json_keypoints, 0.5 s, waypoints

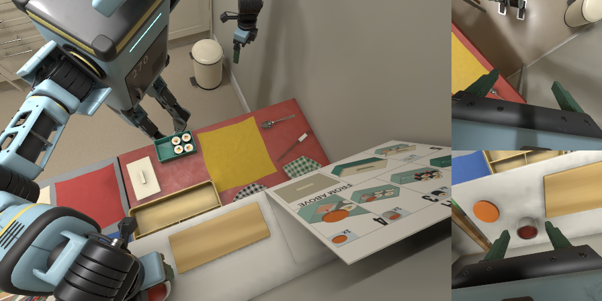R 503 -564 428, 19 -18 -97, 67 74 0, 73. L 358 267 232, 0 -1 -100, 1 100 -1, 110. Base. Camera 578 -406 964, -11 31 -94, 90 44 4
{"right": {"points": [480.1, -542.5, 544.0, 471.4, -598.1, 428.2, 534.2, -529.2, 428.0]}, "left": {"points": [358.0, 268.4, 351.8, 358.8, 331.7, 230.8, 357.8, 201.7, 232.7]}, "base": [0.0, 0.0, 0.000]}

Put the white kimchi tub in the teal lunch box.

{"right": {"points": [490.9, -554.2, 542.5, 481.2, -609.4, 426.6, 544.5, -540.9, 426.2]}, "left": {"points": [358.7, 267.2, 351.1, 358.7, 332.1, 231.1, 358.8, 202.1, 231.2]}}
